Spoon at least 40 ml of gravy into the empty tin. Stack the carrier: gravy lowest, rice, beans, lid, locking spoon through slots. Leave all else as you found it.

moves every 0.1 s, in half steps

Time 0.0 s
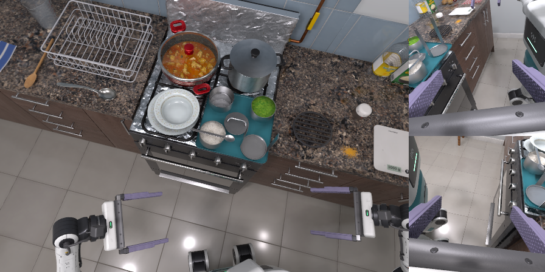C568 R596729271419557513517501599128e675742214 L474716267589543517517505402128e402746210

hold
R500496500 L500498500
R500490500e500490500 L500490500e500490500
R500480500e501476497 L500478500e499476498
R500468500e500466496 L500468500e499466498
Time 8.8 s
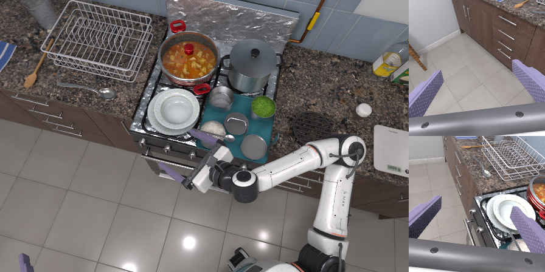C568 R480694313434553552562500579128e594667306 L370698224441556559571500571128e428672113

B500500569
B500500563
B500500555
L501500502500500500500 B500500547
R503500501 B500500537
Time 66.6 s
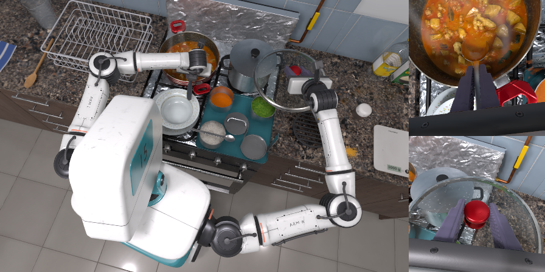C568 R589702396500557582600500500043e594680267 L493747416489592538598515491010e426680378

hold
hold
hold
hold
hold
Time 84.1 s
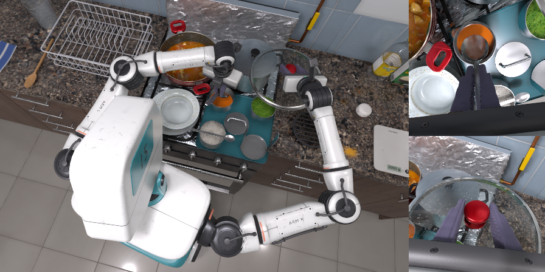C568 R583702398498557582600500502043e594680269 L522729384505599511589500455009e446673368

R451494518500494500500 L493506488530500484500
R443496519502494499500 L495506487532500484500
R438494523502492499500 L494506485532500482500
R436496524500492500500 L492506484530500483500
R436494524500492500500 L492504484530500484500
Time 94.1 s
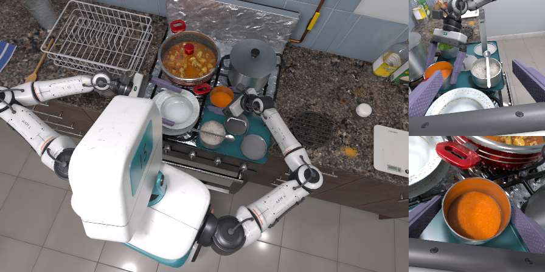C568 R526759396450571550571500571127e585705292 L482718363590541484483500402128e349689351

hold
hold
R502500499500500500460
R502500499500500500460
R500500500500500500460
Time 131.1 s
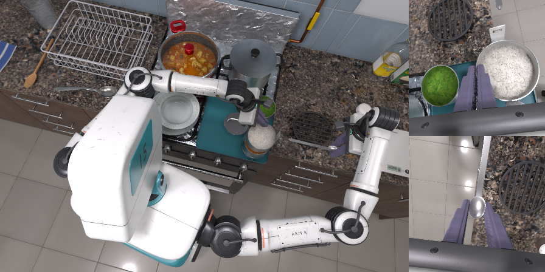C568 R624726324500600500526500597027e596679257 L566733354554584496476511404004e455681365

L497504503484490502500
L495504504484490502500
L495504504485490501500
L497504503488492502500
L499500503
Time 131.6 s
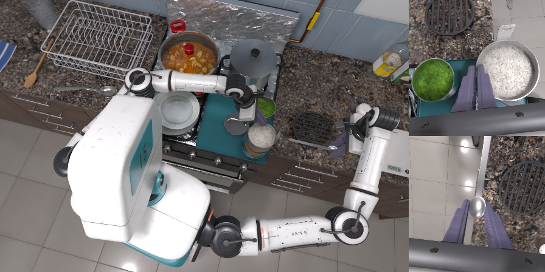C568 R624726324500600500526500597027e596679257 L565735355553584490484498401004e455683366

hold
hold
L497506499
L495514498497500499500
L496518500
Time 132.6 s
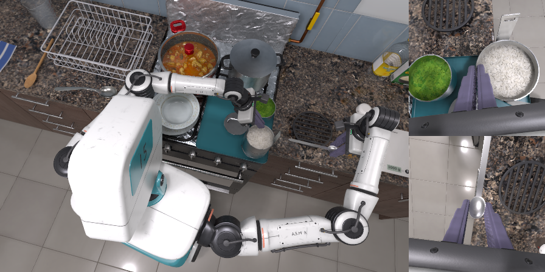C568 R624726324500600500526500597027e596679257 L565740355553584490484498401004e454686366

hold
hold
L500500500500500500514
hold
hold
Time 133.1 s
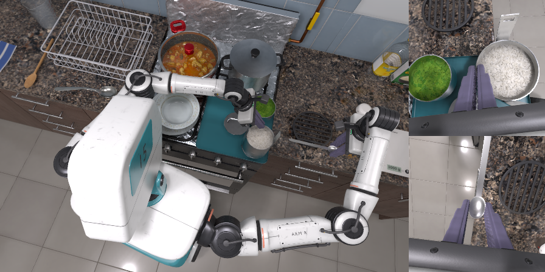C568 R624726323500600500526500597027e596679257 L565740355553584490484499401004e454686366

hold
hold
hold
hold
hold
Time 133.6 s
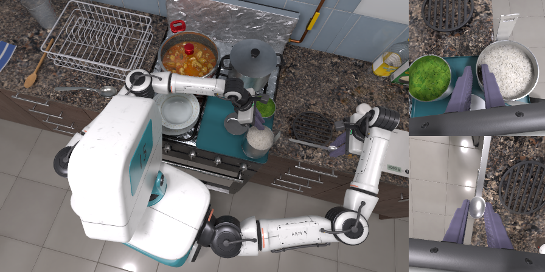C568 R624726324500600500526500597027e596679257 L565740355553584490484498401018e454686366

hold
L500482500
L500464500
L500446500
L502440506500498500540
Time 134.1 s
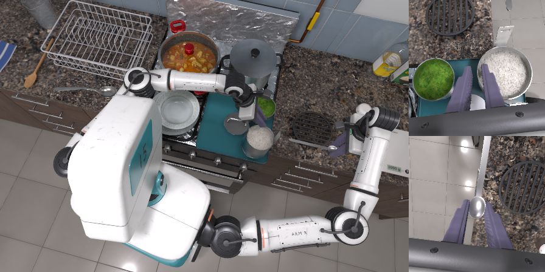C568 R624726323500600500526500597027e596679257 L565731355553584490484498401018e454683366

L512450532502490493540
L522472560501482487540
L529500583500476483540
L533528588501474480540
L529550579501476480540
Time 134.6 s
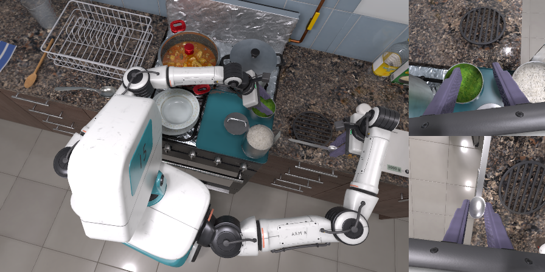C568 R624726324500600500526500597027e596679257 L572730373565576502503500400068e453683367

L524562564501480485540
L517554547502486489540
L512536532502492493531
L506520515500496496500
L501506504
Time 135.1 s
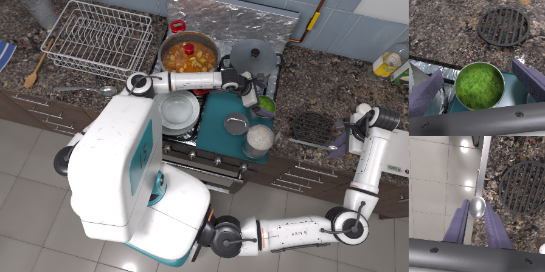C568 R624726324500600500526500597027e596679257 L575741383570571508512500401128e453692367

hold
hold
L500516500
L498538501
L498562501
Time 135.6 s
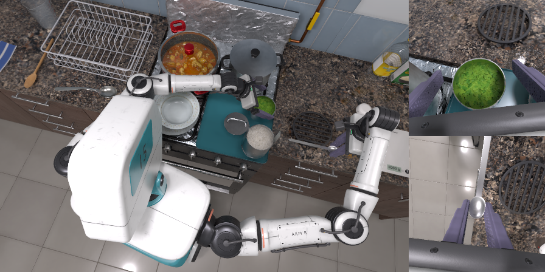C568 R624726323500600500526500597027e596679257 L575746383570570509512500401128e453694368

L496576501
L498568501
L500548500
L500524500
L500506500
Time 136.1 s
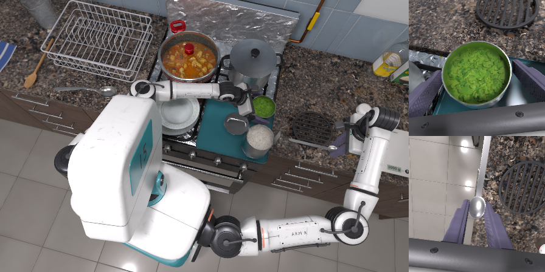C568 R624726324500600500526500597027e596679257 L574759383571570509512500401128e453702367

hold
L500500500501500502460
L500500500501500502460
L500500500500500500460
L500500500500500500460
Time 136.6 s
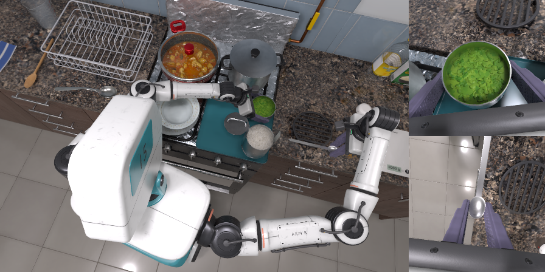C568 R624726323500600500526500597027e596679257 L574759383570571509512500401109e453702366

L500500500500500500460
L500500500500500500490
L500500500500500500490
L500500500500500500490
hold
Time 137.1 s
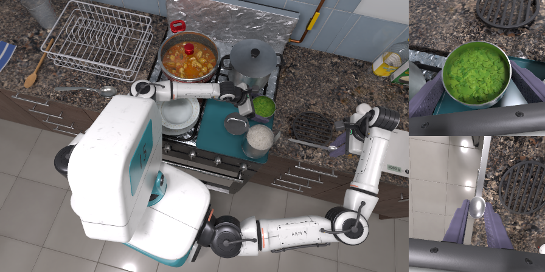C568 R624726324500600500526500597027e596679257 L574759383570571509512500401109e453702366

hold
hold
hold
L500482500
L499458498
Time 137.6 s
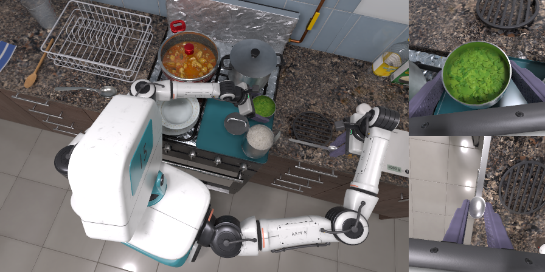C568 R624726324500600500526500597027e596679257 L574757383570571509512500401109e453701367

L501426497
L498404494
L496394489
L496394482
L495396474499498498500e492436501
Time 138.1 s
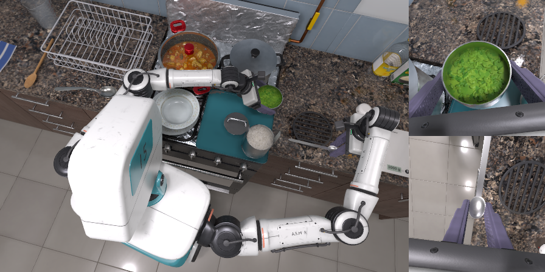C568 R624726324500600500526500597027e596679257 L574731380570571509513500401109e452688368

L492398467
L486410450
L483428432
L479452416
L475474405
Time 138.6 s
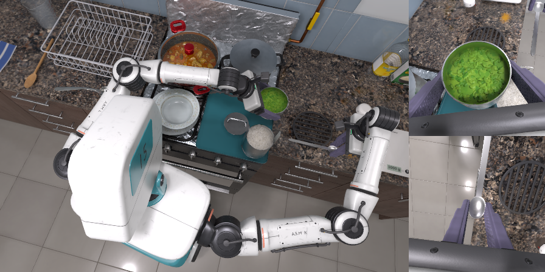C568 R624726324500600500526500597027e596679257 L569712362570570510514500401109e448673367

L474490401
L476498407
L481500426
L487500449
L493498475
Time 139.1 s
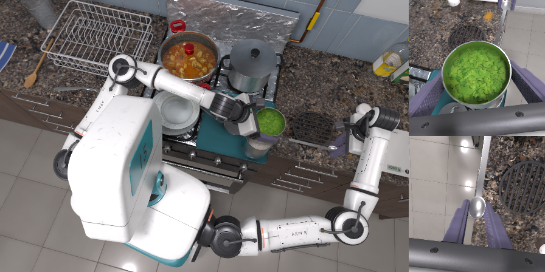C568 R624726324500600500526500597027e596679257 L564712342570571509513500401109e448666365

hold
hold
hold
L500516500
L500536500
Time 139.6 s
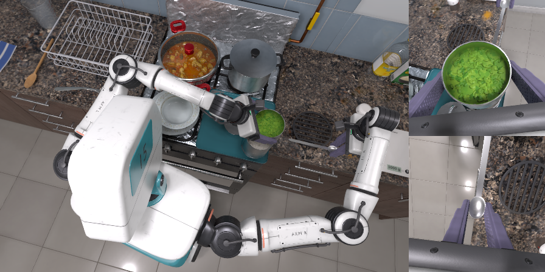C568 R624726323500600500526500597027e596679257 L564714342570571509513500401109e448667365

L500554500
L500564500e506522504
L500566500
L500560500
L497546499
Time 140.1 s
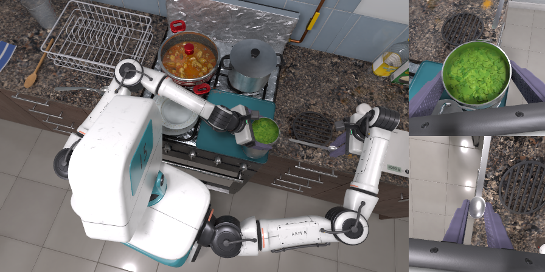C568 R624726324500600500526500597027e596679257 L564731342570571509513500401109e449674367

L497528499
L498512501
hold
hold
L500502500500498500519
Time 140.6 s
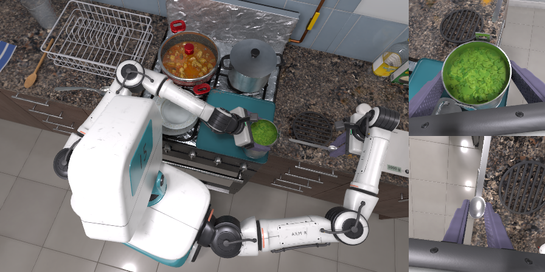C568 R624726324500600500526500597027e596679257 L564733342570571509513500401109e449676367

hold
hold
hold
hold
hold
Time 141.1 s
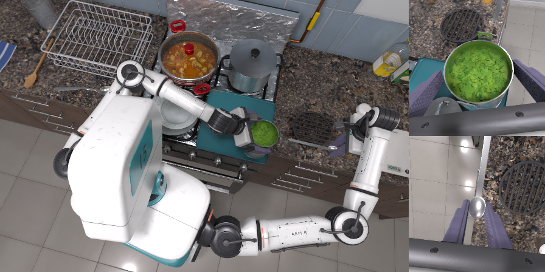C568 R624726324500600500526500597027e596679257 L564734342570571510514500401128e450676367

hold
hold
hold
hold
L501500502
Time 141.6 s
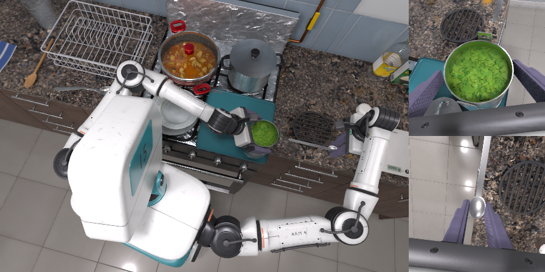C568 R624726324500600500526500597027e596679257 L564734342570571510514500401128e450676367

hold
hold
hold
hold
hold
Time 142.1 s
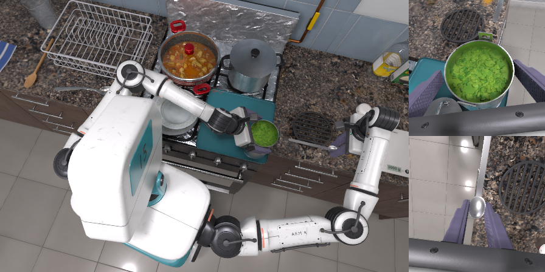C568 R624726324500600500526500597027e596679257 L564734342570571510514500401128e450676367

hold
R502498506500498500500 L497484499
R506498511503496501500 L494464500
R507502514503494501500 L487438500
R508504516503494501500 L482420498
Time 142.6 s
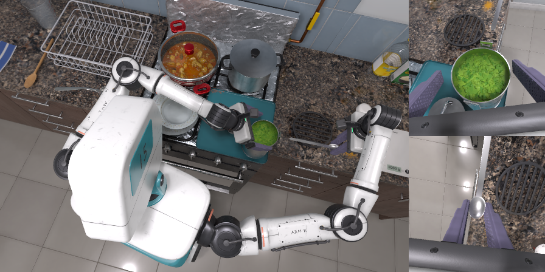C568 R625726326499600501522499597027e595679259 L562724342570571510514500401128e448672367

R508504516502494499500 L467414497e467450502
R507504514502494499500 L451420501500502500460e452454507
L440440516500510500460e436478522
R501500502 L439468536498518501460e425506532
L448504556498524501500e425538541
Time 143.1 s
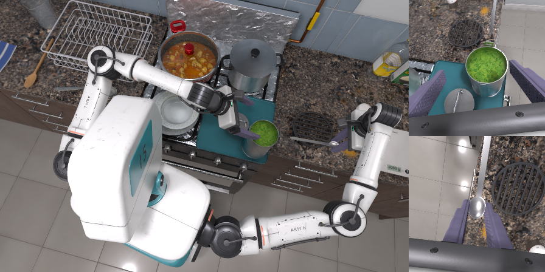C568 R626727328499600502519498598027e595679261 L548708347571570503505500400107e433664371

L457534569500530500460
L463548572500532500460
L464554571501532502467
L473566559501526502500
L485580546500520500500
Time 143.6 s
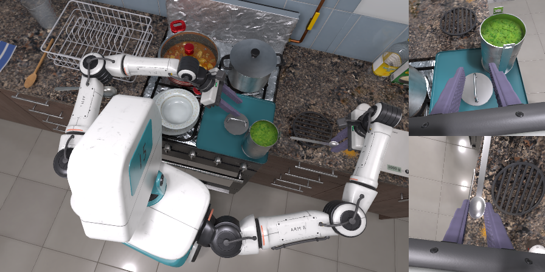C568 R626727328499600502519498598027e595679261 L539723365569571484478499402045e419683379

L497588531502512499500
L505586519
L508568510
L506546504
L503522501
